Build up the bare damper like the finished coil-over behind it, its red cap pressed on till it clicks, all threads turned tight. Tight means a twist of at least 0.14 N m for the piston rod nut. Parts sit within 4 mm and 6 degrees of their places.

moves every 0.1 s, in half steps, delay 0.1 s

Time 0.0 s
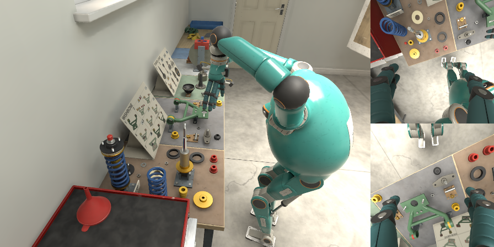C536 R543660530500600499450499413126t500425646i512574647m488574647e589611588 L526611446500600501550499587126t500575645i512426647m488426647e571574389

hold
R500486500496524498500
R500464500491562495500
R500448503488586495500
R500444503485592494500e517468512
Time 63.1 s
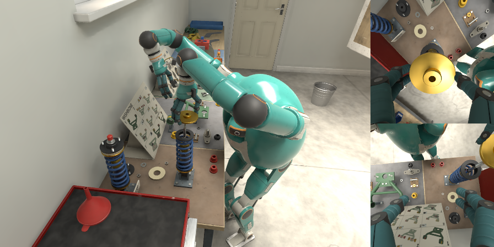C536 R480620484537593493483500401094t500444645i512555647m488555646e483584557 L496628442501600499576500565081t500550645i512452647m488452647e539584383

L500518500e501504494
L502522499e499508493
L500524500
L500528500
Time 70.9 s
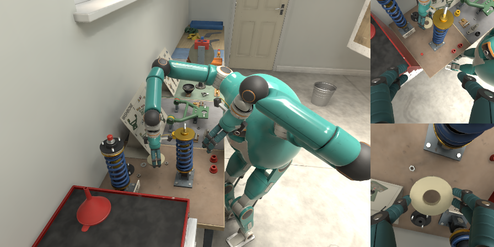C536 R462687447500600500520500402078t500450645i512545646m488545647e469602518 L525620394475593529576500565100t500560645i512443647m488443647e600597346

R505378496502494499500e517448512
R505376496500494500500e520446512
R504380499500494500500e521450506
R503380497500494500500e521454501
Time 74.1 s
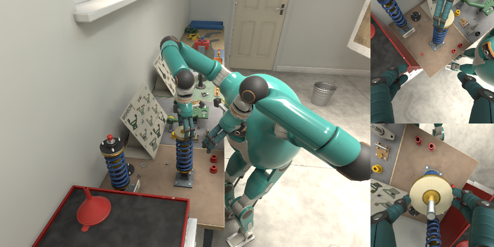C536 R497647441500600499534499406078t500450645i512545646m488545647e479580514 L525620394475593529576500565100t500560645i512443647m488443647e600597346

Rt500513500i500490500m500490500
R500500500t500499500i500499500m500499500
Rt500499500i500501500m500501500
Rt500498500i500503500m500503500
Rt500497500i500504500m500504500
R500492500t500493500i500509500m500509500
R500460500t500495500
R500424500t500498500m500506500
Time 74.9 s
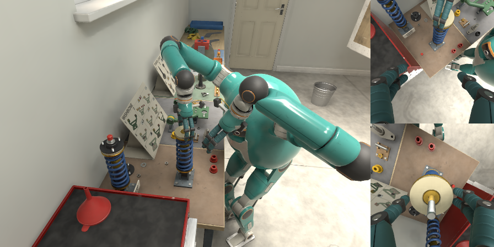C536 R497646441500600500534500406092t500443646i512552647m488552647e480579514 L524620394475593529576500565100t500560645i512443647m488443647e600597346

R500396500e526462507
R500392500e529460504
R501430502
R500476500
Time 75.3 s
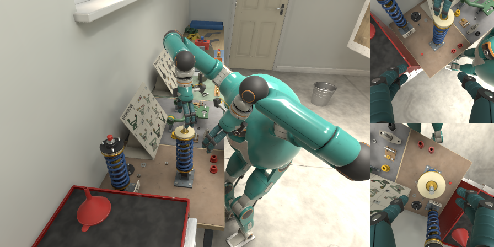C536 R497625441500600499534499406096t500443646i512555647m488556647e485572515 L525620394475593529576500565100t500560645i512443647m488443647e600597346

hold
hold
R464532506500512500500t500506500i500496500m500497500
R428564513500524500500i500490500m500489500
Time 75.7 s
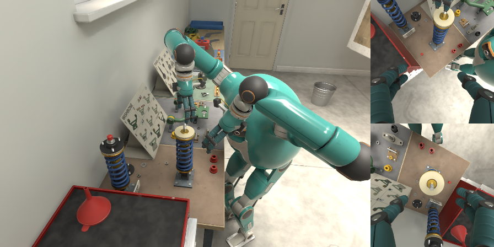C536 R496624441500600499534499406096t500443646i512555647m488556647e484574516 L525620394475593529576500565100t500560645i512443647m488443647e600597346

R410578517500528500500i500495500e469538523
R412576515500528500500i500495500m500496500e475534520
R415574516500528500500t500501500i500496500m500497500e474538516
R415574516500528500500t500502500e475540510
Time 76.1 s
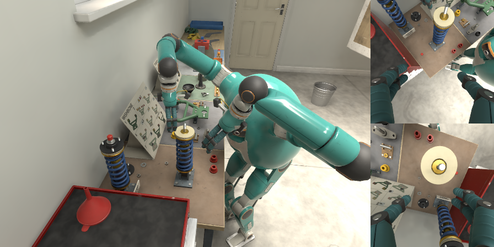C536 R477641444501600500513500401082t500448646i512548646m488547647e477582519 L524620394475593529576500565100t500560645i512443647m488443647e600597346

R413574514498530501500t500504500e478538511
R413576514498530501500t500505500e478540505
R413574514500528500500t500506500i500495500m500495500e480540498
R415574516501528502500t500502500i500499500m500500499
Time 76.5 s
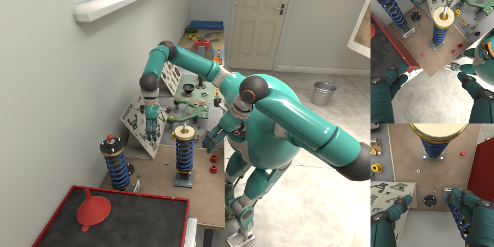C536 R458657447501600499491499400075t500452646i512545646m488545647e473591520 L524620394475593529576500565100t500560645i512443647m488443647e600597346

R415574516501528502500t500505500i500496500m500496500
R415576516500528500500t500499500i500502500m500502500
R415574516498530501500t500499500m500502500
R416574514500530503500
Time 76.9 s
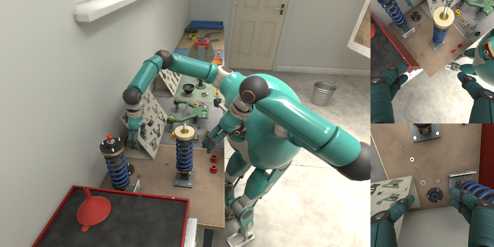C536 R439673450501600500470500405071t500455646i512543647m488543647e469602517 L525620394475593529576500565100t500560645i512443647m488443647e600597346

R422574512501528502500
R434576510500526500500e494554464
R449576508498516501500
R467576504500506503500
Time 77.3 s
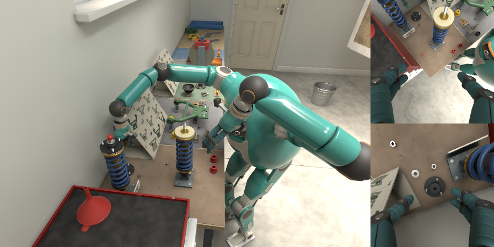C536 R424690453501600500451500413073t500454646i512545646m488545646e467615510 L524620394475593529576500565100t500560645i512443647m488443647e600597346

R484576503
R496570501
R500544500
hold
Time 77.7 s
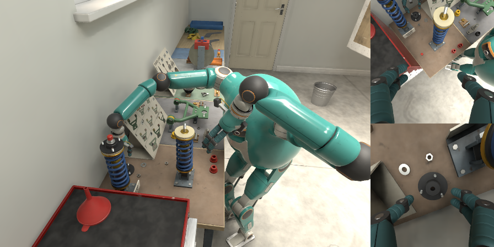C536 R420705453500600500450500413073t500454646i512545646m488545646e467624507 L524620394475593529576500565100t500560645i512443647m488443647e600597346

hold
hold
R497510500500538500500
R497522500500576500500e503508487
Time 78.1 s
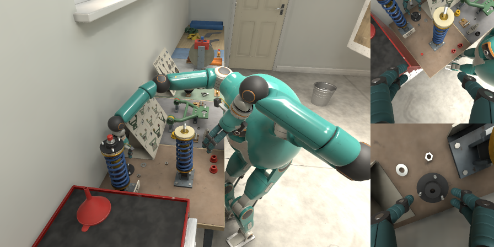C536 R421706453500600500447500415073t500454646i512545646m488545646e467625507 L525620394475593529576500565100t500560645i512443647m488443647e600597346

R499528498500590500500e504508486
R499526498500586500500e503510487
R498528501500560500500e502516490
R498530501500532500500
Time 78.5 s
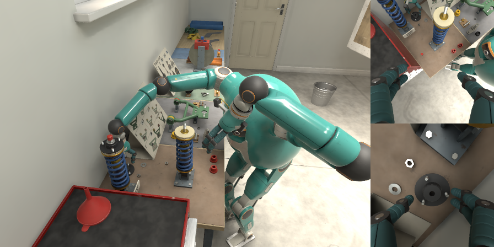C536 R420712453501600500407501462073t500454646i512545646m488545646e468628504 L525621394475593529576500565100t500560645i512443647m488443647e600597346

R500530500
R502530499
R500516500
hold
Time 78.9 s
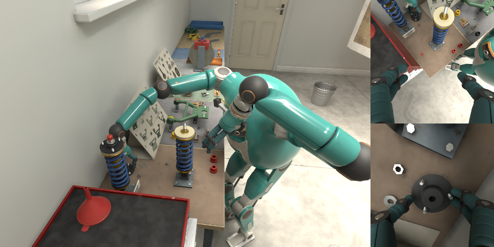C536 R420718453501600500405500470073t500454646i512545646m488544646e468631503 L525620394475593529576500565100t500560645i512443647m488443647e600597346

R500502500500500500500
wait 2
R500498500
R500496500m500501501
R500496500
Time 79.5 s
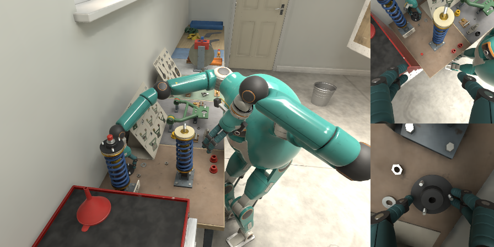C536 R420718453500600500405500470074t500454646i512545646m488545647e468631503 L524620394475593529576500565100t500560645i512443647m488443647e600597346

hold
Rm500499500
hold
Rt500504500i500496500m500497499
Rt500512500i500488500m500489500
Ri500488500m500488500
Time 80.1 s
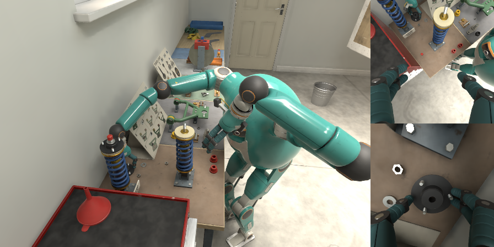C536 R420717453500600500405500470070t500456646i512543646m488544647e468631503 L525620394475593529576500565100t500560645i512443647m488443647e600597346

Rt500512500i500488500m500488500
Rt500512500i500488500m500488500
Rt500511500i500489500m500488500
Rt500508498i500494499m500494499
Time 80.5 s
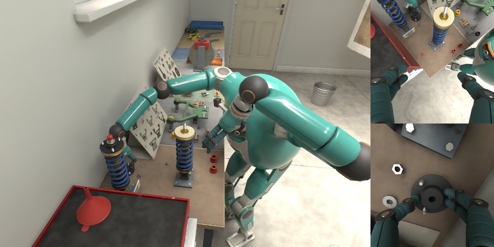C536 R420717453500600500404500470042t500470646i512528647m488530647e468631503 L525620394475593529576500565100t500560645i512443647m488443647e600597346

Rt500519493i500487496m500488496
Rt500522491i500485495m500486495
Rt500524491i500481494m500483495
hold
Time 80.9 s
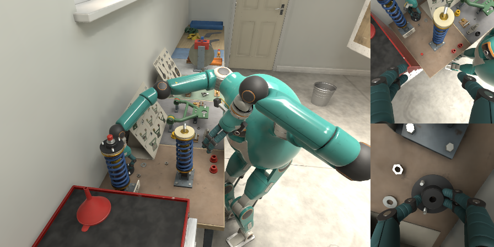C536 R420718453500600500405500470038t500472645i512527646m488528646e468631503 L525620394475593529576500565100t500560645i512443647m488443647e600597346

Rm500482495
hold
R500494500
R500466500
R504434499t500525491i500480494m500481495
R521408494498494501500t500528490i500477493m500479494
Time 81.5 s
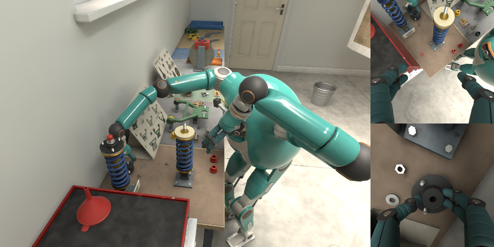C536 R420711453500600500405500470038t500472645i512527646m488528646e467626505 L524620394475593529576500565100t500560645i512443647m488443647e600597346

R540398488500484500500t500530487i500475491m500476492e498418530
R553402485500462500500t500532487i500474491m500475492e503418526
R561412483502442499500e506432523
R567412481502438499500e511436522
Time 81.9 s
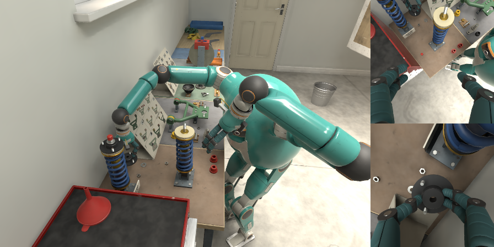C536 R431691450500600500416500446037t500473645i512527646m488528647e468610512 L524620394475593529576500565100t500560645i512443647m488443647e600597346

R573406479500440500500e512438521
R576400479500440500500e514440514
R578402478500440497500e517448512
R576400476500442497500e519448505
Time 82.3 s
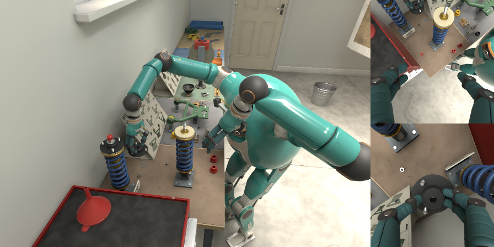C536 R447670446500600500448499414037t500473645i512527646m488528647e471597516 L524620394475593529576500565100t500560645i512443647m488443647e600597346

R576404479502442499500e521450501
R575400478500442500500
R578404478502442499500
R578402478500442500500
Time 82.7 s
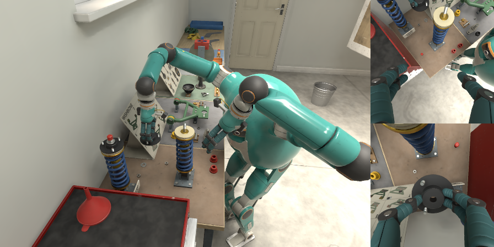C536 R464649441500600500490500401037t500473645i512527646m488528647e475587515 L524620394475593529576500565100t500560645i512443647m488443647e600597346

R578400478499442498500e525460487
R575402478502442499500e529460479
R570408479502446499500e531462477
R545442486500468500500
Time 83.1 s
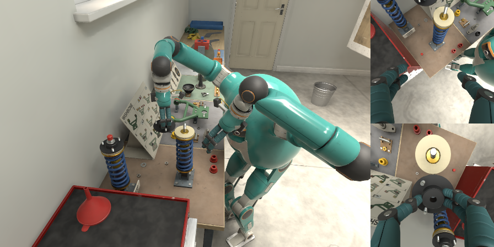C536 R480629437500600500532500405037t500473645i512527646m488528647e481578511 L524620394475593529576500565100t500560645i512443647m488443647e600597346

R515480496500490500500
hold
hold
hold
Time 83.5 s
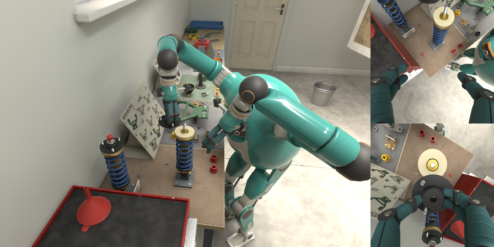C536 R482627436500600500537500407037t500473645i512527646m488528647e482577511 L524620394476593529576500565100t500560645i512443647m488443647e600597346

hold
R529496510
R558498520
R571496524500502500500
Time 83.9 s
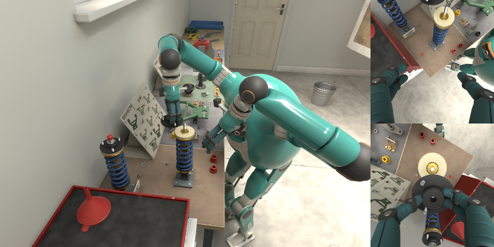C536 R488627438500600500537500407037t500473645i512527646m488528647e482576513 L524620394475593529576500565100t500560645i512443647m488443647e600597346

R566498524e511480520
R541506515
R514514504
R500520500
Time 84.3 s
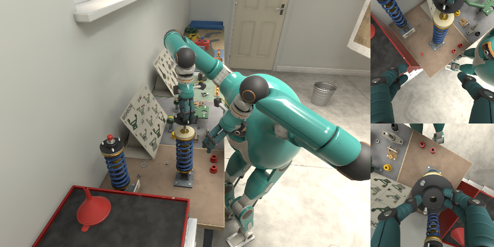C536 R497628442500600500536500407037t500473645i512527646m488528647e484574515 L525620394475593529576500565100t500560645i512443647m488443647e600597346

R499518498
R500522500
R500528500
R500542500
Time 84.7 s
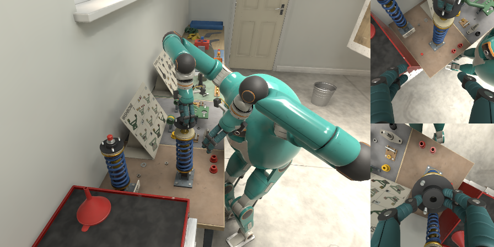C536 R497634442500600500536500407037t500473645i512527646m488528647e482576515 L525620394475593529576500565100t500560645i512443647m488443647e600597346

R500550500e490514500
R500542500e491512502
R500526500e494508499
Re498502501
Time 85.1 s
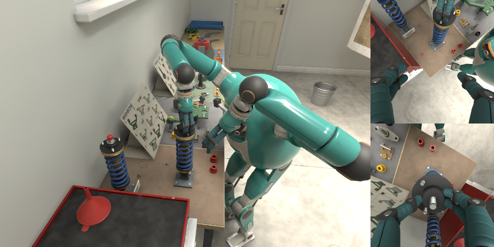C536 R497643442500600500536500407037t500473645i512527646m488528646e480579514 L524620394475593529576500565100t500560645i512443647m488443647e600597346

R500502500
R500502500500500500500
hold
R500504500t500524491i500479493m500480494
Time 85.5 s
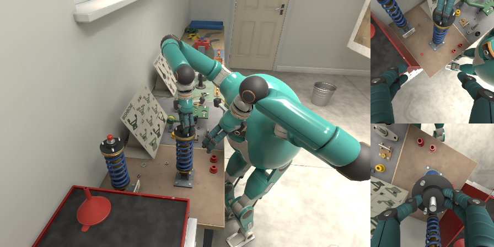C536 R497643442500600499536499407038t500472645i512528646m488528647e480579515 L525620394475593529576500565100t500560645i512443647m488443647e600597346

Rt500508498i500493499m500493499
R500502500t500499500i500501500m500501500
Rt500498500i500502500m500502500
Rt500498500i500503500m500503500
Rt500497500i500504500m500504500
R500496500t500491500i500509500m500509500
R500470500t500492500i500509500m500510500
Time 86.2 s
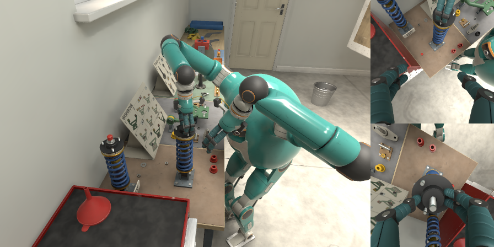C536 R497643442500600500536500407049t500467645i512533646m488533647e480579515 L524620394475593529576500565100t500560645i512443647m488443647e600597346

R502438499t500495500i500506500m500509500
R501412502i500501500m500503500e522468505
R501408502i500499500m500498500e525466503
R500440500
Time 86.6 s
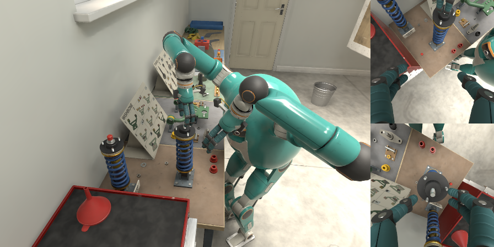C536 R497626442500600500536500407059t500462645i512538646m488540647e484573515 L525620394475593529576500565100t500560645i512443647m488443647e600597346

R500480500
hold
hold
hold
Rt500494502i500505502m500505502
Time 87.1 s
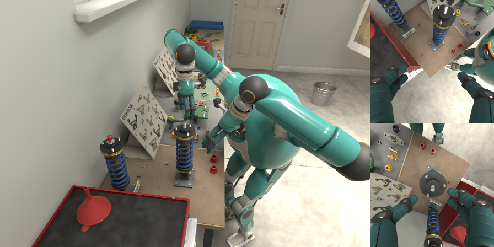C536 R497624442500600500536500407058t500462645i512537646m488538647e485573515 L525620394475593529576500565100t500560645i512443647m488443647e600597346

Rt500486503i500517503m500517503
Rt500471502i500524502m500524502
Rt500472499i500530498m500529498
Rt500478497m500521497
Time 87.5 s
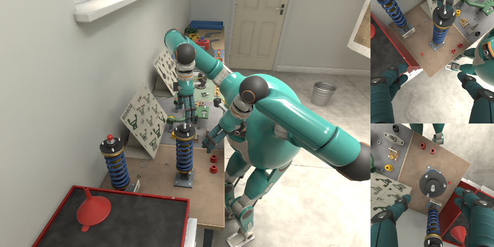C536 R497624442500600500536500407108t500436648i512562649m488562649e485573515 L524620394475593529576500565100t500560645i512443647m488443647e600597346

hold
hold
Rt500498499
R494506502500506500500t500504500i500496500m500497500
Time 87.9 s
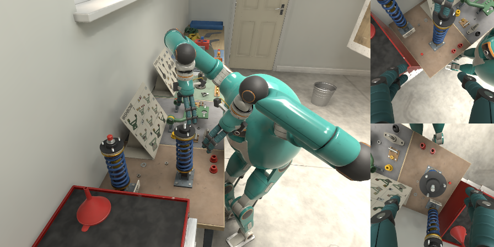C536 R497624442500600500536500407126t500426646i512573647m488573647e485573515 L525620394475593529576500565100t500560645i512443647m488443647e600597346

R469540513500530500500t500512500i500488500m500489500
R441578522500554500500t500512500m500489500
R426596530500566500500t500510499i500490499m500490499e474530534
R424594531500568500500t500507499i500490499m500490499e478528533
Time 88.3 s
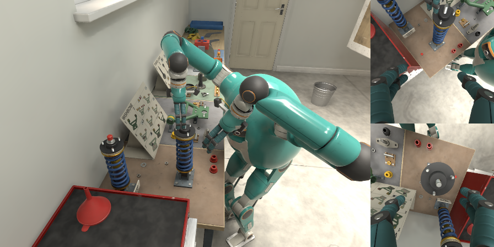C536 R486638446500600500502500400105t500439646i512561647m488561647e480578520 L524620394475593529576500565100t500560645i512443647m488443647e600597346

R426594530500568500500t500505500i500489500m500489500e477532529
R427596531500568500500t500505500i500488500m500488500e478534523
R426594530498568501500t500506500i500487497m500488498
R426596530498568501500t500507500i500488493m500488494
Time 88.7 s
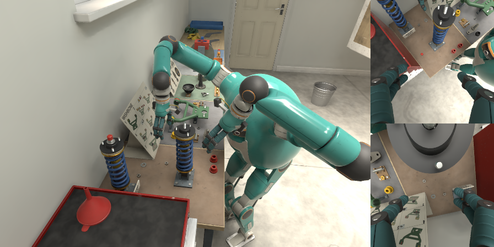C536 R470658452501600500453500412084t500445646i512546646m488547646e475585525 L525620394475593529576500565100t500560645i512443647m488443647e600597346

R426596530498568501500t500508500i500487486m500487487
R428594528500568500500t500509498i500488487m500488486e483536501
R430590529501572502500t500509494i500496493m500495492e484536500
R433586526500572503500t500509491i500497497m500497496e483540495
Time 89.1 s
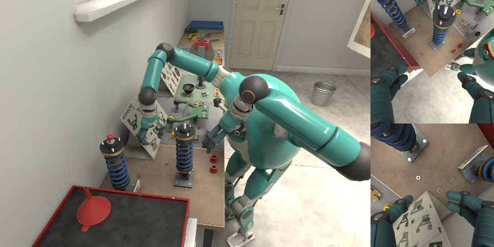C536 R454679458501600500415501448058t500456643i512531632m488532632e471594526 L525620394475593529576500565100t500560645i512443647m488443647e600597346

R441586522498564501500t500510488m500498499e484542493
R451584519500550500500t500511494i500499499m500499499e487542487
R463584515500528500500t500510500i500493497m500493497 Le503492503
R476586509t500498501i500499499m500499499
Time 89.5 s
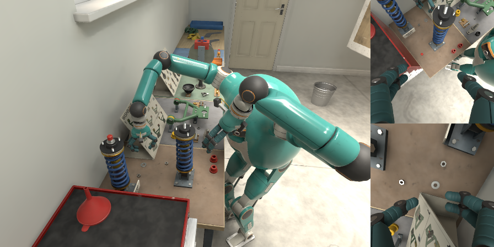C536 R443698462501600500402501482043t500469634i512529630m488529631e468604524 L524620394476593529576500565100t500560645i512443647m488443647e600597346

R488584504t500499495
R498580501t500499494m500502501
R500546500t500502498i500498500m500498500
Rt500508499i500492498m500492498
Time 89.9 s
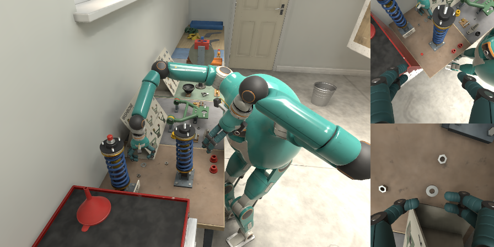C536 R442713463501600500402501482043t500469630i512528630m488529630e466613521 L524620394475593529576500565100t500560645i512443647m488443647e600597346

Rt500499500i500499500m500499500
Rt500499499i500503501m500503501
R500504500
R500528500501500502500
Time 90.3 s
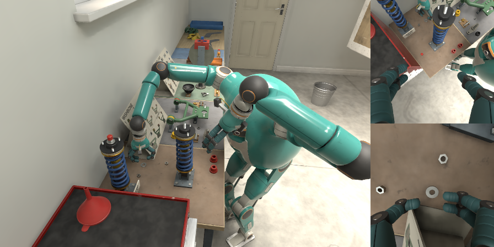C536 R442713463500600500402500482041t500470630i512528630m488528631e466613521 L525620394475593529576500565100t500560645i512443647m488443647e600597346

R501550502
R501550502i500501500
R501536502
R500520500
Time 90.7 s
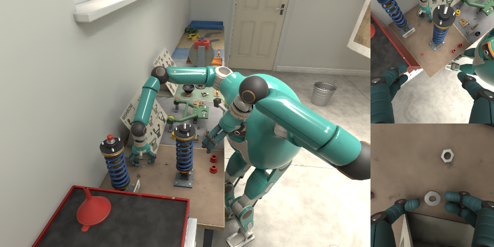C536 R442723463500600500402500482042t500469630i512529630m488529631e465619519 L524620394475593529576500565100t500560645i512443647m488443647e600597346

hold
hold
hold
Rt500506500i500496500m500495500
hold
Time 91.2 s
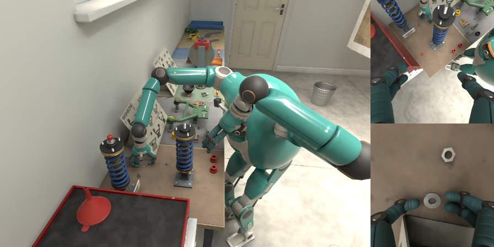C536 R442723463500600500402500482041t500470629i512529630m488528630e465620519 L525620394475593529576500565100t500560645i512443647m488443647e600597346

Ri500496500
Ri500496500m500495500
Ri500496501
Rt500497501i500496501m500496501
